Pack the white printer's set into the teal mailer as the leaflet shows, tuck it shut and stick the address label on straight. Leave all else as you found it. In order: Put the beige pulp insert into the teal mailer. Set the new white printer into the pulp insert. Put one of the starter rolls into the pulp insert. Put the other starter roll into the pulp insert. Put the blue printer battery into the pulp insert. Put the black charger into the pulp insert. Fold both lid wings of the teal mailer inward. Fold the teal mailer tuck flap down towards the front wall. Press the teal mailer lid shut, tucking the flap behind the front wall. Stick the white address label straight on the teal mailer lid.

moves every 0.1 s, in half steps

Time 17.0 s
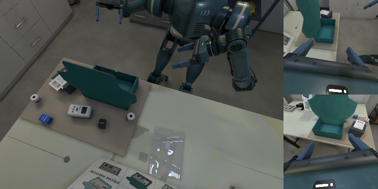C562 R456636429495549413401485498110e469674513 L534624357418556515532522592110e620656346

hold
hold
R502502497500498500500
R504506491501496498500
R505508484502494497500e493504488
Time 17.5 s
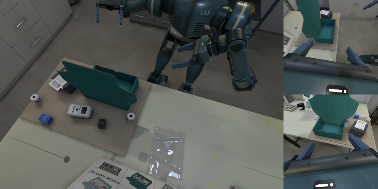C562 R456637427497549413401486496110e469673513 L534624357418555515532522592110e620656346

R509512479502494497500e491506480
R515516474502492497500e492508478
R518520469505488496500e489506476
R521520464506486494500e486504474
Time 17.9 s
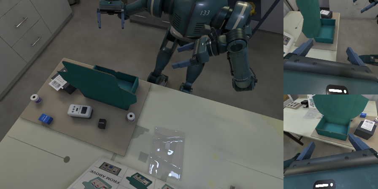C562 R460640421505551414401489488110e467675508 L534624357418555515532522592110e621656346

R525522461506484494500e485504471
R530526457508482495500e484506466
R534528455509482497500e482504462
R539530454508480498500e483502463
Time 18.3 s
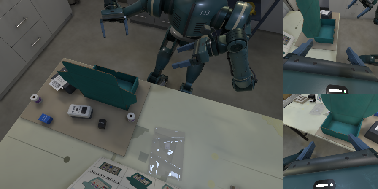C562 R467646412518556419404494474110e463675501 L534624357418556515532522592110e621656346

R543530456510478499500e483500460
R545532455512478500500e482498458
R549532458512478500500e484496459
R551534461513478501500e483494460
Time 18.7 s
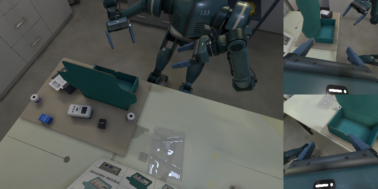C562 R477653402531563429410496457110e459675492 L534624357418556515532522592110e620656346

R551534466514480504500e483490460
R548536469514480504500e484490461
R548536474513480506500
R545538479515480507500
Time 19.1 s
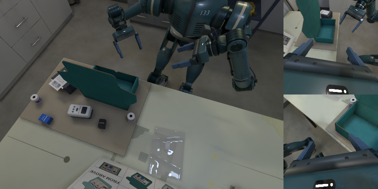C562 R488661396538571441418498443110e455672483 L534624357418556515532522592110e621656346

R541536484515482507500e486484467
R536536488513484509500e487482472
R531534492512484510500e488482474
R528532494512486510500e490484475
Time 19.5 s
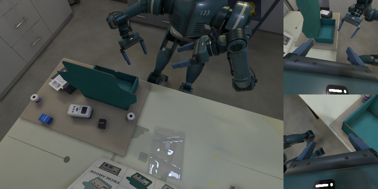C562 R496668393540580454426499433110e452669476 L534624357418556515532522592110e620656346

R524530496512488508500e491484477
R520526499510490506500e492486483
R514522500507492507500e494488487
R509518501507494507500e495490490
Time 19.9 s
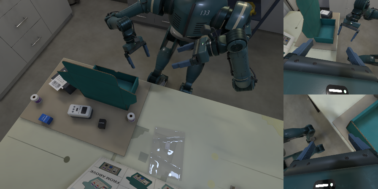C562 R500674393538585463431499428110e451666472 L534624357418555515532522592110e620656346

R506516502507496504500e495492492
R506510502503496502500e496494495
R504504500502498501500
hold
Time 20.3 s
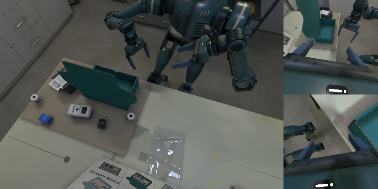C562 R501676393537587466432500427110e450664471 L534624357418555515532522592110e620656346

R500500500
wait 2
B500501499
B501504493
B503508484
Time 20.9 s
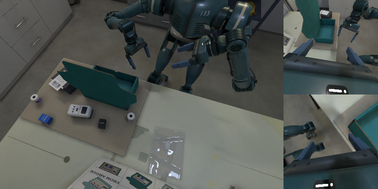C562 R500676394536587466431500428110e451664471 L534624357418555516533522592110e620656346

B505514474
B507519464
B508524456
B510528448
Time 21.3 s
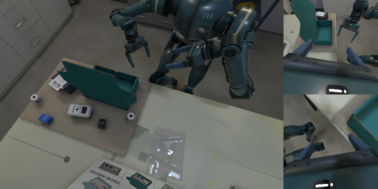C562 R500676395533587462424500434110e458664478 L529624355420556524542522588110e614656336

B512531442
B513533438
B513534435
B513535434
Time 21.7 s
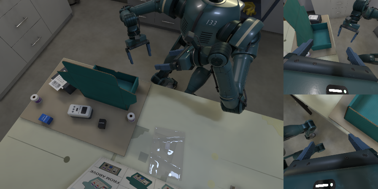C562 R499676399524587456412500452110e474664488 L520624354427556540559522578110e600656319

B513535434
B513534436
B513533439
B511530443
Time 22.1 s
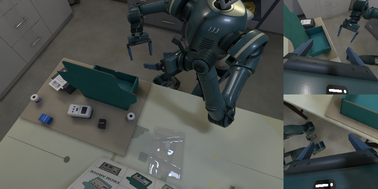C562 R500676403515587452405500469110e492664495 L511624355436556553573522565110e583656305

B510526450
B508522457
B506518466
B504513475
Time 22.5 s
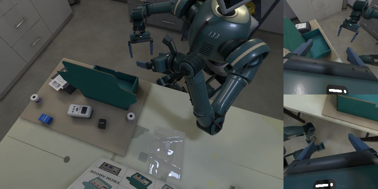C562 R500676405510587451402500481110e504664498 L506624356443555561580522555110e570656297

B503508486
hold
hold
hold
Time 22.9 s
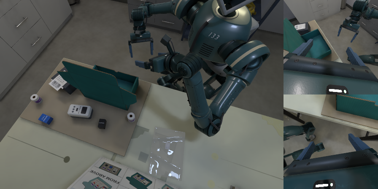C562 R500676406509587451402500483110e507664498 L505624356444555561581522554110e567656296

hold
hold
L510500478503486499460
L521500452506472499460
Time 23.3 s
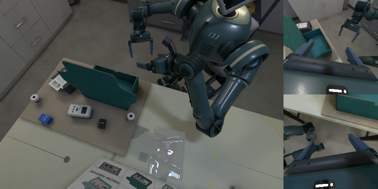C562 R500676406509587451402500483110e507664498 L506624353440555558577521560100e569657295

L532498428507460500460
L538498415510452499460
L542500408510448499460e575510468
L543500407510448499462
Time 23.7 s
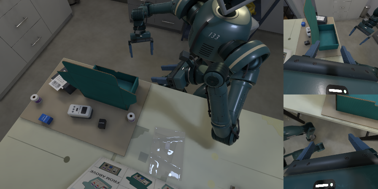C562 R500676406509587451402500483110e507664498 L515624334423552537551516585064e584659287

L543500407510448499500
L543500407510446499500
L543500407510446499500
L545500405511448498500e567496488
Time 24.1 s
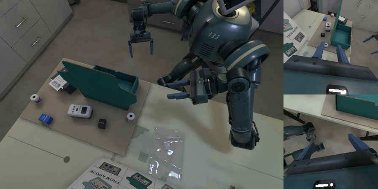C562 R500676406509587451402500483110e507664498 L523624316414550511518509598040e601659282

L547502404511448498500e562496492
L549502405510448499500e560496496
L549500405510446499500e557490496
L551502407511446498500e567476496
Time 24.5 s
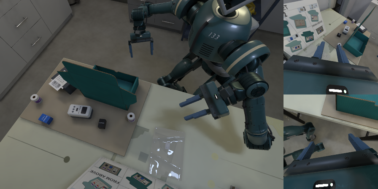C562 R500676406509587451402500483110e507664498 L534624296416551482479501598040e615658281

L552502405509446497500e563476495
L553502406508446498500e558476499
L554506409510446499500e553478503
L557510411510446499500e549480505
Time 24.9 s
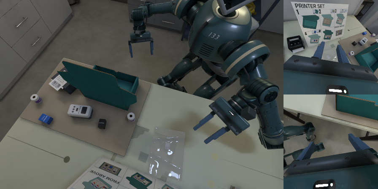C562 R500675406509587451402500483110e507664498 L547625273432555451438493578040e628653280

L557518415510448499500e541490507
L558528421511448498500e533496507
L562538426511446498500e530502510
L564544430510446499500e530506512
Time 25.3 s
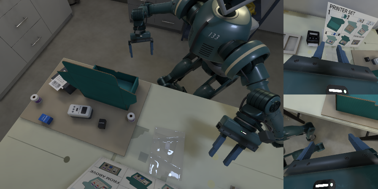C562 R500676406509587451402500483110e507664498 L560631256455560433413489548040e635652282

L566550435510446499500e530506512
L567554436511446498500e533498512
L566556438511446498500e536488511
L567556441511446498500e528486508
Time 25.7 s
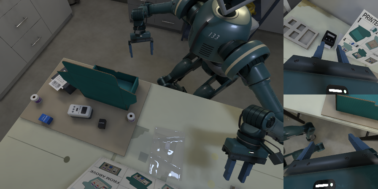C562 R500675406509587451402500483110e507664498 L574643243484566426401487509040e642652285

L567556441511446498500e525484506
L567556441511448498500e517484504
L567554443510448499500e513480501
L566554445510446499500e507478497
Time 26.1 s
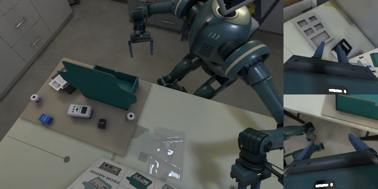C562 R500676406509587451402500483110e507664498 L589654230514571431406488469040e646649286

L565554447511446498500
L565554447511448498500
L562554447510448499500
L561554449510448499500
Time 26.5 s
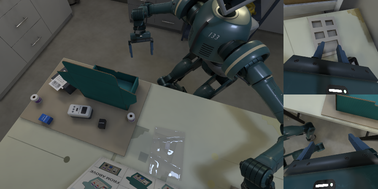C562 R500676406509587451402500483110e507665498 L603666218539576448425493434040e645643284

L560554451511448498500
L560554451511450498500
L555542459507456500500
L539528468504466500500
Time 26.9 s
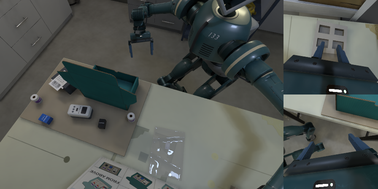C562 R500676406509587451402500483110e507665498 L615676208555578470453499412040e637624280

L519518481503482502500
hold
hold
hold
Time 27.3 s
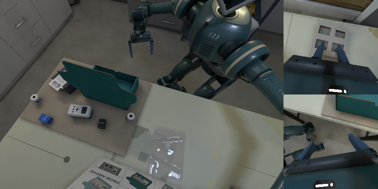C562 R500676406509587451402500483110e507665498 L616678207555579474457500409040e632620279

L498532499
L498560496501502498500
L502564494
L507552493500502500500
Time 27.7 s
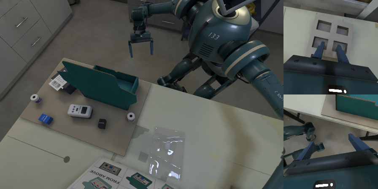C562 R500676406509587451402500483110e507665498 L616689206556578473457500410040e628621278

L512542493
L514536493
L509522494
hold
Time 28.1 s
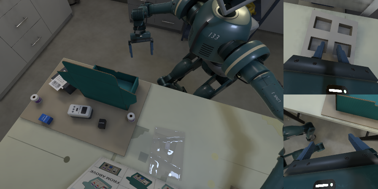C562 R500676406509587451402500483110e507665498 L619695204556579473456500410040e626623278

hold
L499498502499500502469
hold
L502500501500500500500
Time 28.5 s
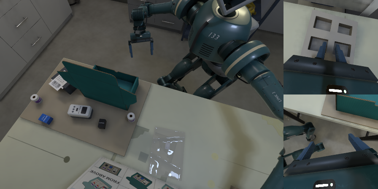C562 R500676406509587451402500483110e507665498 L619695205555579473456499410025e626623278

hold
hold
hold
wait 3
L500476500
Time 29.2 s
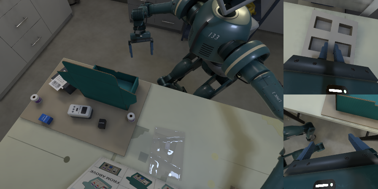C562 R500676406509587451402500483110e507665498 L619695205555579473456500410020e627623278

L500450500
L497426501500502500500
L495414504500504500500e533498507
L489420514501510498500
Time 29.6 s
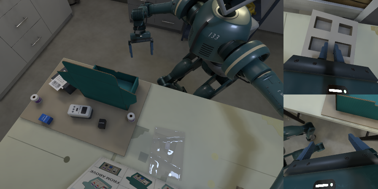C562 R500676406509587451402500483110e507664498 L618683205555579472455500411020e633621279

L479434525501520498500
L463454538500534500500
L453468551500544500500e545620519
L447476561498548499500e529600521
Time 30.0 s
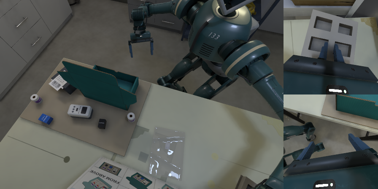C562 R500676406509587451402500483110e507664498 L611670213546580460435500424020e643638282

L451478566498550499500e528564523
L448482566500552500500e529534521
L445484567501554498500e526524519
L444482569501554498500e521518516
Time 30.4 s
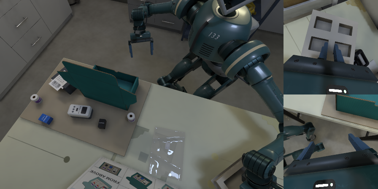C562 R500676406509587451402500483110e507664498 L601666225531579447414500450020e648648287

L443482570500554500500e517512514
L440484571500554500500e512512510
L440486571502556501500e511508509
L440486571503556499500e506508506
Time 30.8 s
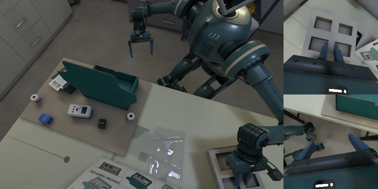C562 R500676406509587451402500483110e507665498 L589662240508578438401500487020e651651289

L437490569501554498500
L430502560500554500500
L424516551502556501500
L420526546502556501500
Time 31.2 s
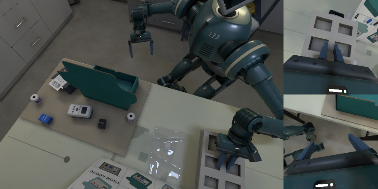C562 R500676406509587451402500483110e507664498 L575661254483578440404500528020e651652289

L417530544500554500500
L417532544502554501500
L417532544502556501500
L419532545502556501500
